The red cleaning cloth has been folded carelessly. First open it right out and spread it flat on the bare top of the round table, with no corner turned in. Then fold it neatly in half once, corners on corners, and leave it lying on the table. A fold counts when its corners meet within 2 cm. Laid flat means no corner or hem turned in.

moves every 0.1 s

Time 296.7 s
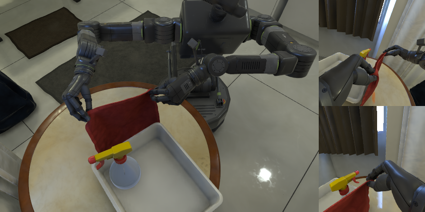C555 R443661351534565432434466433000t515538625i525548625m508550627r490543556l478542551e424672469 L495661374419556519534517593000t514462626i523452625m507450626r490457556l478458551e619648401

hold
hold
hold
hold
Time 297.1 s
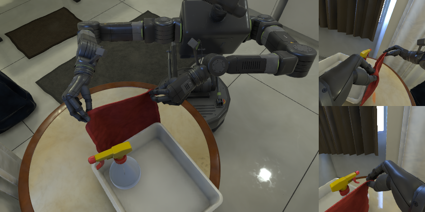C555 R443661350535565432434466433000t515538625i525548625m508550627r490543556l478542551e424672469 L495661374419556518533517593000t514462626i523452625m507450626r490457556l478458551e620648401

hold
hold
hold
hold
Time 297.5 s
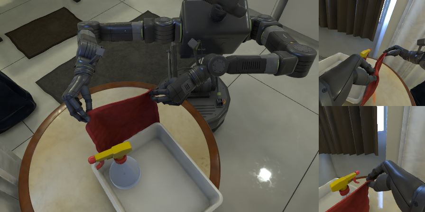C555 R443661350535565432434466433000t515538625i525548625m508550627r490543556l478542551e424672469 L495661374419556518533517593000t514462626i523452625m507450626r490457556l478458551e620648401

hold
hold
hold
hold
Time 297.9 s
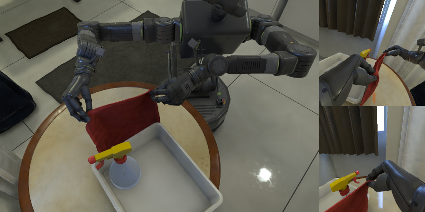C555 R443661350535565432434466433000t515538625i525548625m508550627r490543556l478542551e424672469 L495661374419556518533517593000t514462626i523452625m507450626r490457556l478458551e620648401

hold
hold
hold
hold
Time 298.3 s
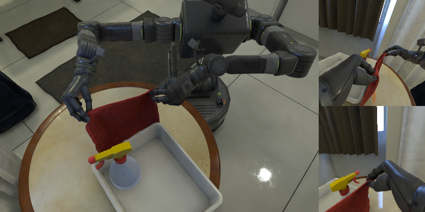C555 R443661350535565432434466433000t515538625i525548625m508550627r490543556l478542551e424672469 L495661374419556518533517593000t514462626i523452625m507450626r490457556l478458551e620648401

hold
hold
hold
hold
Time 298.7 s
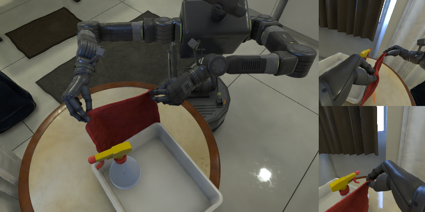C555 R443661350535565432434466433000t515538625i525548625m508550627r490543556l478542551e424672469 L495661374419556518533517593000t514462626i523452625m507450626r490457556l478458551e620648401

hold
hold
hold
hold
